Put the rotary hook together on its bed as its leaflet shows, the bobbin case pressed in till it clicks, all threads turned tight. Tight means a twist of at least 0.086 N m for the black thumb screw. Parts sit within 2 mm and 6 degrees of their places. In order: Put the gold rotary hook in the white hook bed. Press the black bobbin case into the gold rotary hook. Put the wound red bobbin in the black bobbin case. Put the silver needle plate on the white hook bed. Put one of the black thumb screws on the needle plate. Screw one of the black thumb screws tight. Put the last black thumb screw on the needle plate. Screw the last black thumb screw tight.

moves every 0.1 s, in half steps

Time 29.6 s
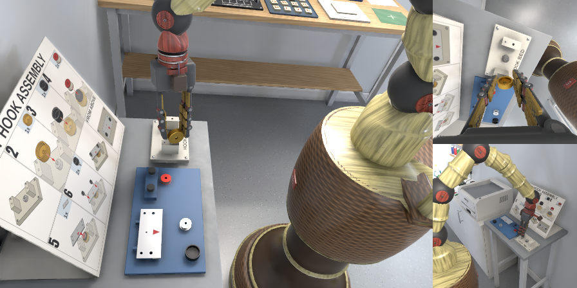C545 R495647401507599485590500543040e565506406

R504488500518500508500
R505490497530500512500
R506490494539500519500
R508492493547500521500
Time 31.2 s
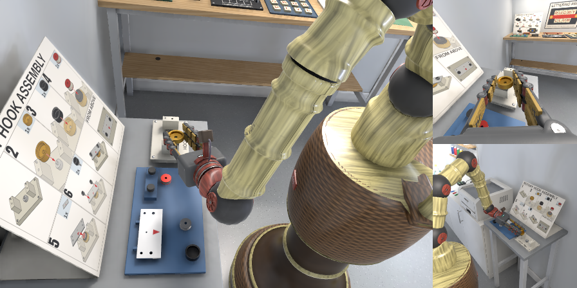C545 R497647395459528587590500543040e562530358

R505506501526500513500
R505502501514498508500
hold
hold
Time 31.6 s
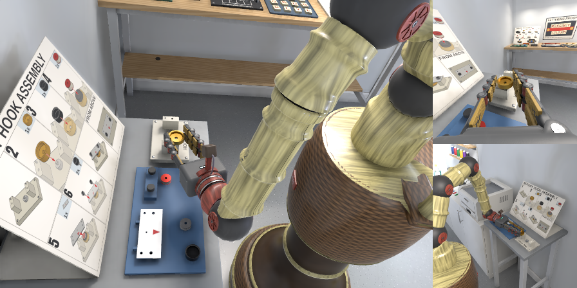C545 R498648395457518588590500544040e559538354

hold
R501498502
R499502503
R499504503
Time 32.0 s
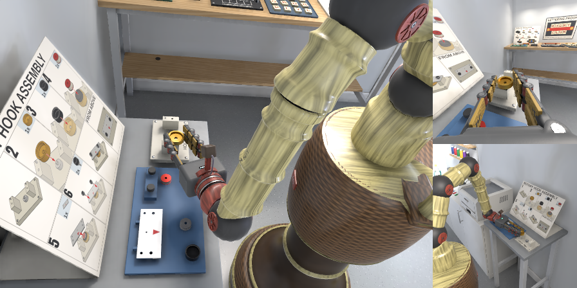C545 R497649395457518589590500544040e558538354

R499506503
R501506502
R503504501
R503504501500500500500
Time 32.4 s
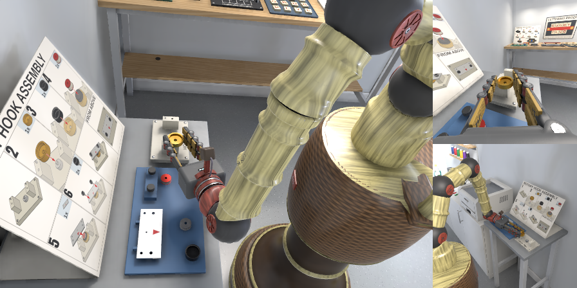C545 R497651395457518589590500544040e557540353

R501502502
R501502502
R501502502
R501496502
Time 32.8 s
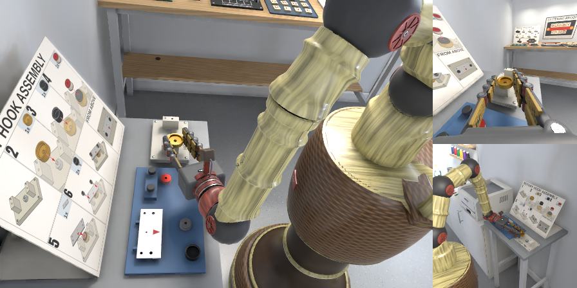C545 R497651395457517589590500543040e557541353

hold
hold
R504496502
hold
